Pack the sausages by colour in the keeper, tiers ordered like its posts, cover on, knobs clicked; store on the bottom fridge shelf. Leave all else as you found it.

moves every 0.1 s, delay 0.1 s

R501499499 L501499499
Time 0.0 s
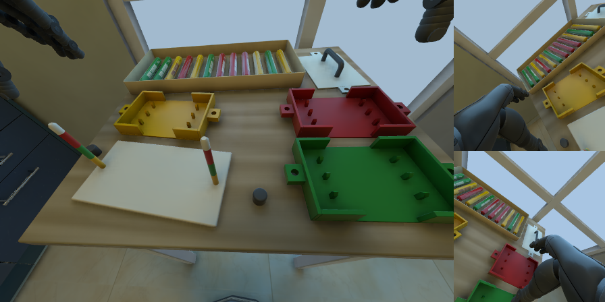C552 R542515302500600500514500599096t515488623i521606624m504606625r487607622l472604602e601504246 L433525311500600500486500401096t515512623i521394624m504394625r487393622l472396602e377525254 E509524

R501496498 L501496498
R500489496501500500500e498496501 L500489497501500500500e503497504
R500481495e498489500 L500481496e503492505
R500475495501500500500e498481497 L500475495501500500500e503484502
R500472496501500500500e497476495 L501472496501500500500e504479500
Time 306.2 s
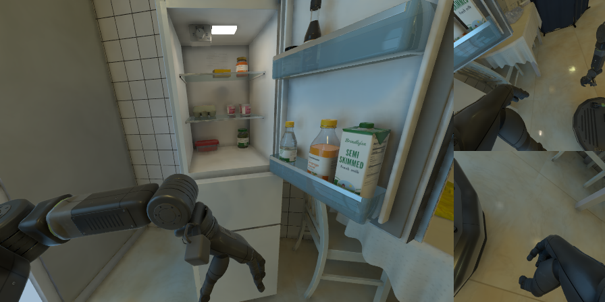C518 R588764215486591460530542586020t515523624i515571625m506543574r490540566l478539559e599634205 L497594307493598482405488471096t515515622i521395624m504391624r488390620l473398603e400556308 E519509

L460528531526532503500
L464527536528530505500
L467525539530528507500
L469522540531525510500e483504481
L468519541531524512500
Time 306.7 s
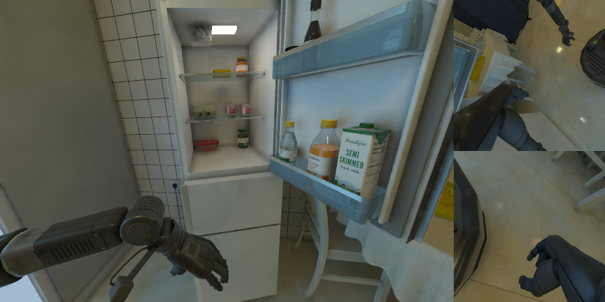C518 R588764215487591460530542586020t515523624i515571625m506543574r490540566l478539559e600634206 L476609327490593536404482521096t515515622i521395624m504391624r488390620l473398603e385565296 E519509

L468515541530523515500
L468514541530521518500
L468510540529520522500
L467507537527518524500
L467505534525517526500
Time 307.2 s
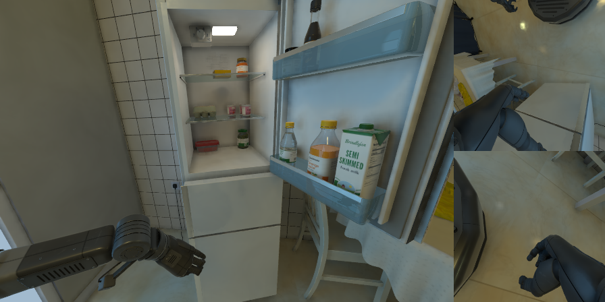C518 R588764216487591460530542586020t515523624i515571625m506543574r490540566l478539559e599634206 L459617352493555583430438535096t515515622i521395624m504391624r488390620l473398603e379568288 E519509

L465503532524516529500
L466500528522514531500
L468499524519512531500
L474499518514509526500
L481498513510506519500
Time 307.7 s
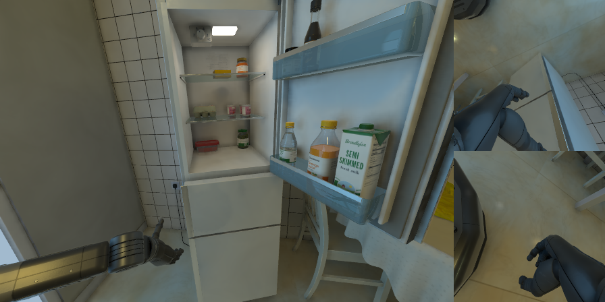C518 R588764216487591460530542586020t515523624i515571625m506543574r490540566l478539559e599634206 L442617368500517599476404517096t515515622i521395624m504391624r488390620l473397603e377570284 E519509

L490498507505503510500
L498498502502501503500
L501499500
L501500500500500500500
L501499500
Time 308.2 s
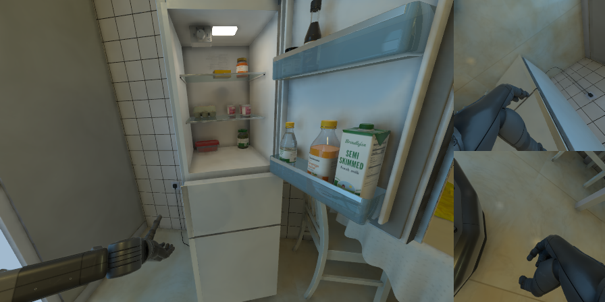C518 R588764216487591460530542586020t515523624i515571625m506543574r490540566l478539559e599634206 L436616372506505600500400505096t515516622i521395624m504391624r488390620l473397603e376570283 E519509

B498495506
B495488519
B491479533
B488472545
B486465556
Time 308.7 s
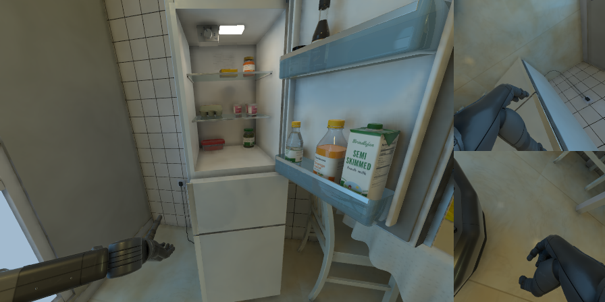C518 R589764215487591460530542586020t515523624i515571625m506543574r490540566l478539559e601634205 L436616372506505600500400505096t515516622i521395624m504391624r488390620l473397603e377570280 E519509

B485460564
B483456570
B483454574
B483454574
B483455572
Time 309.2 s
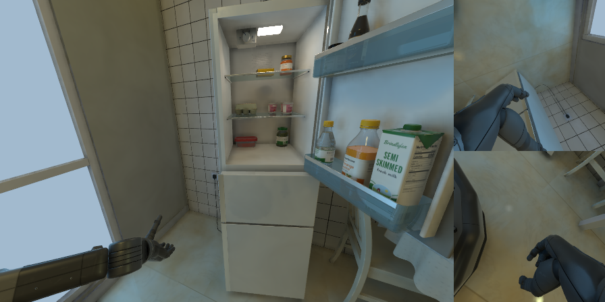C518 R588764216487591460530542586020t515523624i515571625m506543574r490540566l478539559e600634206 L436616372506505600500400505096t515516622i521395624m504391624r488390620l473397603e376570284 E519509

B484458567
B485462562
B487468552
B490475540
B493483528
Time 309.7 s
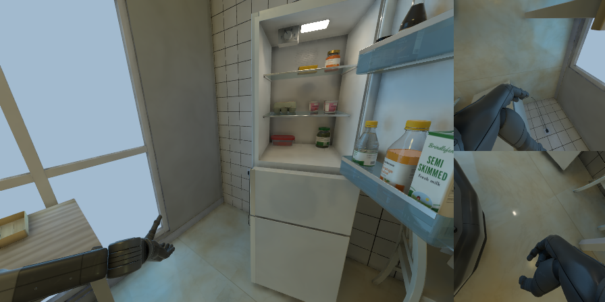C518 R588764216486591461530542586020t515523624i515571625m506543574r490540566l478539559e600634207 L436616373506505600501400505096t515516622i521394624m504391624r488390620l473396603e376570281 E519509

B496491514
B499498506
B501501510
Ll499498498 B501502521
B501502532
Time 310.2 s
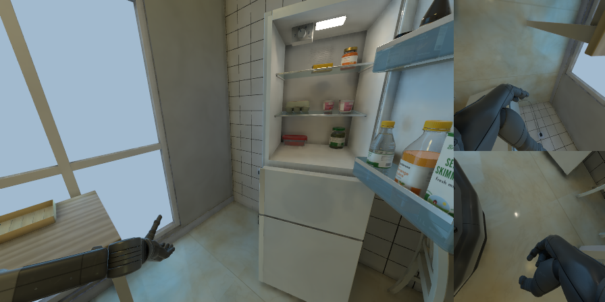C518 R588764216487591460530542586020t515523624i515571625m506543574r490540566l478539559e599634206 L436616372506505600500400505096t515516622i521394624m504391624r488390620l473396602e376570283 E519509

B501502541
L500499499l499496497 B502503550
B502503559
B502503565
B502504570
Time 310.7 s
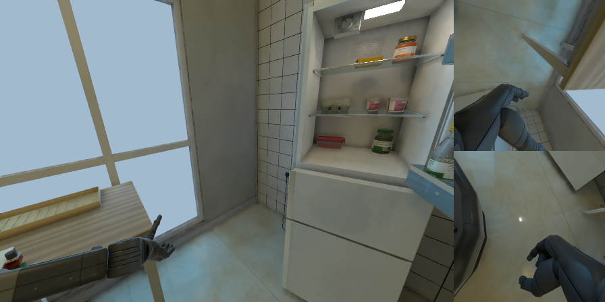C518 R588764216487591460530542586020t515523624i515571625m506543574r490540566l478539559e599634206 L436616372506505600500400505096t515516622i521394624m504391624r488390620l473396602e376570283 E519509

Ll500498499 B503505575
B503505578
B503504579
Ll499497498 B502504578
B502504577
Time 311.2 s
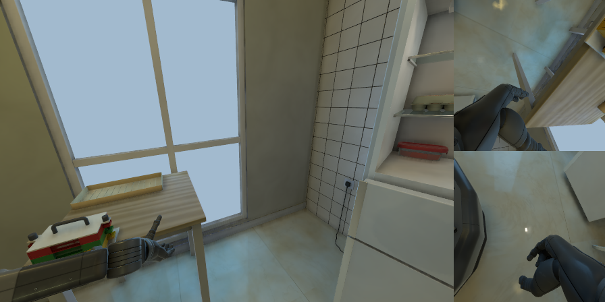C518 R588764216487591460530542586020t515523624i515571625m506543574r490540566l478539559e600634205 L436616372506505600500400505096t515516622i521394624m504391624r488390620l473394601e376570283 E519509

B502504574
Ll499498498 B503504569
B503504564
B502503557
Ll499497498 B501503548
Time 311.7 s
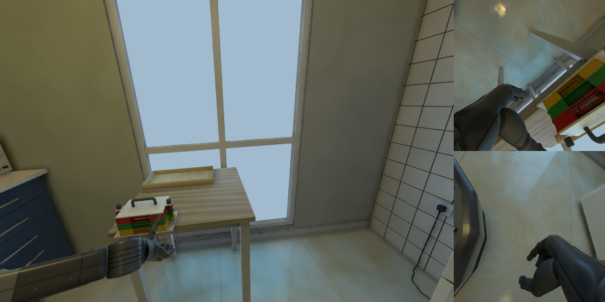C518 R588764216487591460530542586020t515523624i515571625m506543574r490540566l478539559e599634206 L436616372506505600500400505096t515516622i521394624m504391624r488390620l472394601e376570283 E519509

B501502539
B501502529
B501501519
B501501509
hold
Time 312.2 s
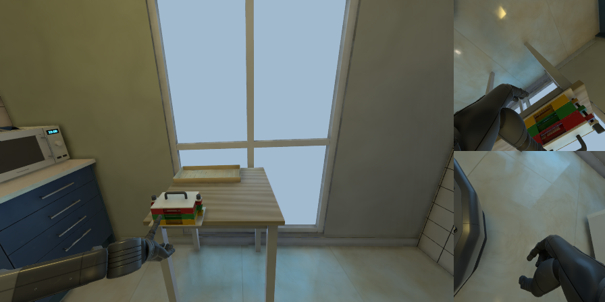C518 R588764216487591460530542586020t515523624i515571625m506543574r490540566l478539559e599634206 L436616372506505600500400505096t515516622i521394624m504391624r488390620l472393601e376570283 E519509

hold
hold
hold
L501500508
L501502518
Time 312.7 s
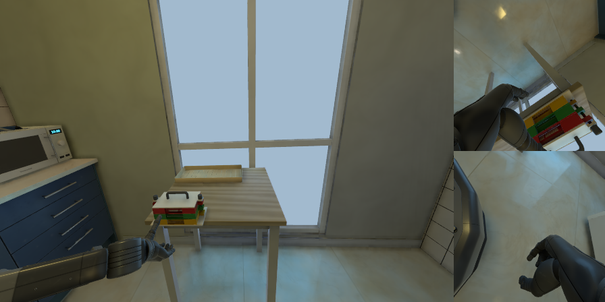C518 R588764216487591460530542586020t515523624i515571625m506543574r490540566l478539559e599634206 L436616373506505600500400505096t515516622i521394624m504391624r488390620l472393601e376570283 E519509

L502504526
L502504530
L502504531
L501503529
L502502524
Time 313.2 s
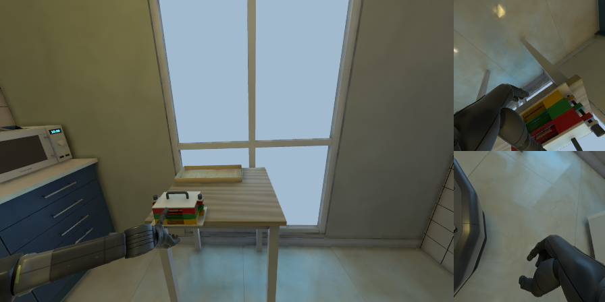C518 R588764216487591460530542586020t515523624i515571625m506543574r490540566l478539559e599634206 L437618388506505600500400505096t515516622i521394624m504391624r488390620l471393601e381572291 E519509

L502501519
L501500515
L500499512
L501498511
L501498511
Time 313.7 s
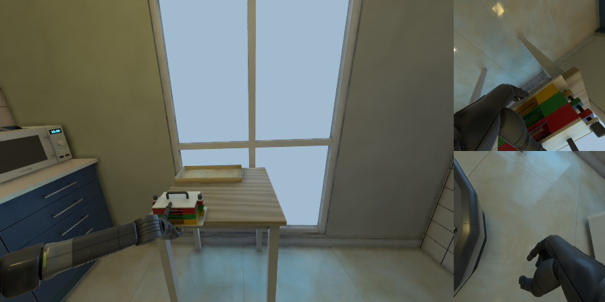C518 R588764216487591460530542586020t515523624i515571625m506543574r490540566l478539559e599634206 L437619397506505600500400505096t515516622i521394624m504391624r488390620l471393601e386573297 E519509

L501499509i500494497
L501498508i501494497
Li501494497
Li501495497l500498499
L500498503i501497497
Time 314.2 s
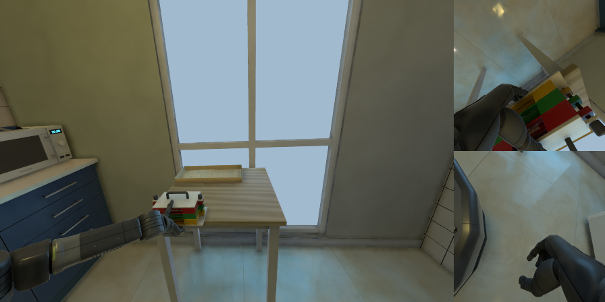C518 R588764216487591460530542586020t515523624i515571625m506543574r490540566l478539559e599634206 L437619400506506600500400506096t515516622i521389622m504391624r488390620l471393600e388573299 E519509

Ll500499499
Lt500496502i500505502m500502502r500504501l501505503
Lt500494503i499500500m500504502r500506501l501506504
Lt500498500i499499499m500505501l500504503
Lt500499500m500506500r500505500l500502502
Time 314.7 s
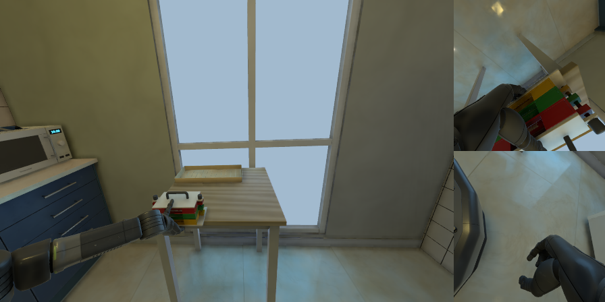C518 R588764216487591460530542586020t515523624i515571625m506543574r490540566l478539559e599634206 L437619401506505600500400505096t515514622i521389621m504393625r488395621l472396602e389573299 E519509

Li500498499m500505500r500506500l500499499
Lt500501500m500505500r500506500
Li500499500m500506500r500501500l500497498
Lt500491502i500504501m500502500r500498501l500497498
Lt501478505i500510503m500504501l500498499
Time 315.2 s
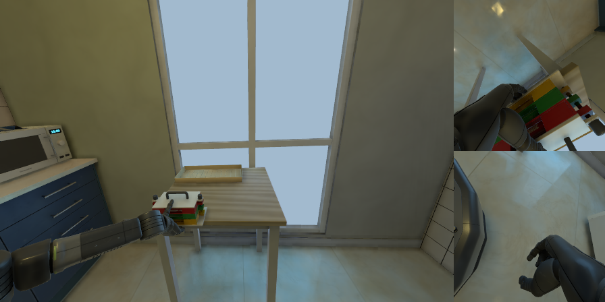C518 R588764215487591460530542586020t515523624i515571625m506543574r490540566l478539559e599634205 L437619401506505600501400505096t515516622i521386620m504399625r488399621l472395601e389573299 E519509

Lt501466504i500515504m500508501r500500501l499500500
L500500499t501467503i500514504m500513501r500506501l500501501
Lt500469503i500515505m500520500
Lt500468503i500516505m500521500r500508502
Ll500502501
Li500516504m501519499r500506501l500503502
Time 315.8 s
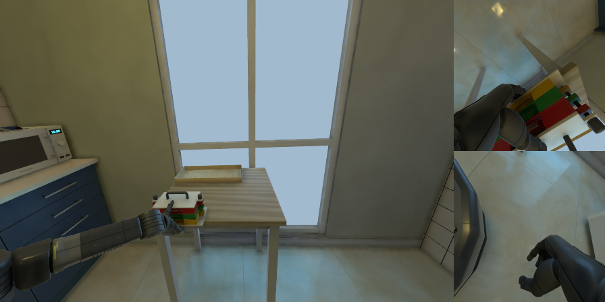C518 R588764216487591460530542586020t515523624i515571625m506543574r490540566l478539559e599634206 L437618401506505600501400505096t515507624i521393623m504397625r488396622l472394601e389573299 E519509

Li500515504m501518499r500505501l500501501
Lt500463503
Ll500501501
Lt500464503l500502501
hold
Lr501506501l500499500
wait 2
